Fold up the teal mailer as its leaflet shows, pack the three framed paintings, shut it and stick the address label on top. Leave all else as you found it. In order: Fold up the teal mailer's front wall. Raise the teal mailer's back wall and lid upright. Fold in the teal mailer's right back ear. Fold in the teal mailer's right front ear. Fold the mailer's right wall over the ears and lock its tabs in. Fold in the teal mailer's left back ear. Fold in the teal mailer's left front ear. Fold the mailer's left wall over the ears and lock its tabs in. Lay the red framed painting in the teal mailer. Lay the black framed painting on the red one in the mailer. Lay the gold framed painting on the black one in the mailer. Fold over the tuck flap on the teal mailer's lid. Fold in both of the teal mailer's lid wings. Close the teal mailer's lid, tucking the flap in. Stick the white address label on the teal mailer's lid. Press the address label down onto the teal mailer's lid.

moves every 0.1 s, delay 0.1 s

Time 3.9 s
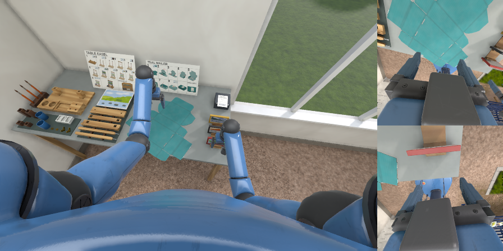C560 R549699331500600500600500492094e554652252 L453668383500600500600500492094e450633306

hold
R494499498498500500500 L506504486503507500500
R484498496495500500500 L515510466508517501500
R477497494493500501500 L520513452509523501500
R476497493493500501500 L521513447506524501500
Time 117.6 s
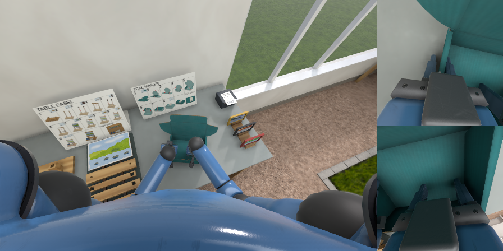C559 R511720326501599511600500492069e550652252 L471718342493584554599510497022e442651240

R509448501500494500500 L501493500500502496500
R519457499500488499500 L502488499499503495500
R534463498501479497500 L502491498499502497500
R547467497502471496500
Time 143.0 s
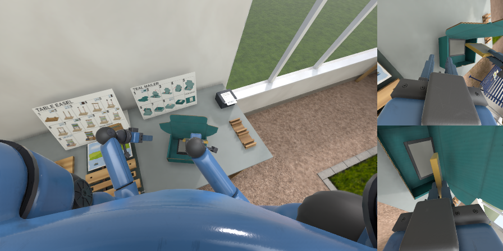C560 R506681332505584554508446584011e555652243 L448679336553579532584455471030e449652247

R478520504510499500500
hold
R498502500
hold
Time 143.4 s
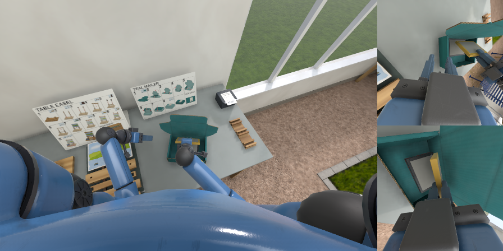C560 R500686333505579561507438578011e555652243 L448679336553579532584455471030e449652247

R500500500
R500507501504500500500
R501519503509501499500
R501524502512501499500
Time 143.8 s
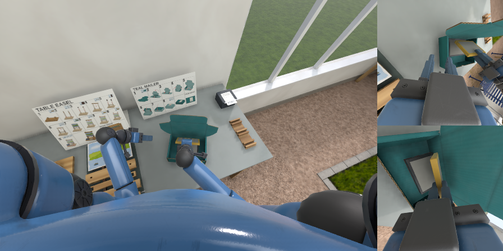C560 R500689333505576564507435576011e555652242 L448679336553579532584455471030e449652247

R500523500513500499500
R500519498511499499500
R499515497510499500510
R499510498507500500509
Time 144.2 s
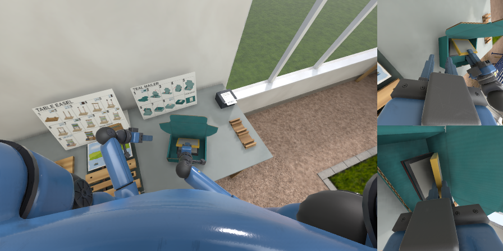C560 R500699333507564577506423563011e558652240 L447679336553579532584455471030e449652247

hold
hold
R500500500500500500519
R501497502
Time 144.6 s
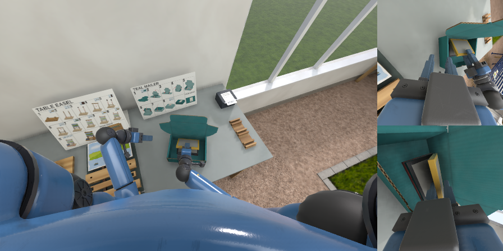C560 R500701333507560580506420560020e559652239 L448679336553579532584455471030e449652247

R501493505500500500540
R501494507494500500540
R501498506486500501540
R500503504481500502531
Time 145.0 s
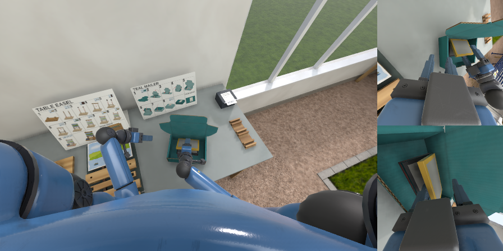C560 R500699335507565576506424565066e558652240 L447679336553579532584455471030e449652247

R499508504480500502500
R500512503479500501500
R500515502479500501500
R500517501480500502500
